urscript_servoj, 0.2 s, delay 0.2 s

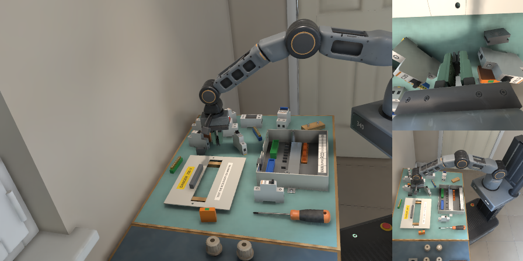R joints 26 68 56 0 56 -95, 602 -264 53, 0 0 -100, 93 -36 0, 12. Torso joints 547. Base. Camera 798 799 703, -10 -87 -49, -97 20 -16
servoj([0.4523, 1.1799, 0.9785, -0.0055, 0.9827, -1.6560])
rq_move(223)
set_torso([0.547])
set_base([0.000, 0.000, 0.0000])

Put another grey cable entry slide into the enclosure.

servoj([0.4479, 0.8657, 1.3941, -0.0071, 0.8870, -1.6012])
rq_move(232)
set_base([0.000, 0.000, -0.0003])
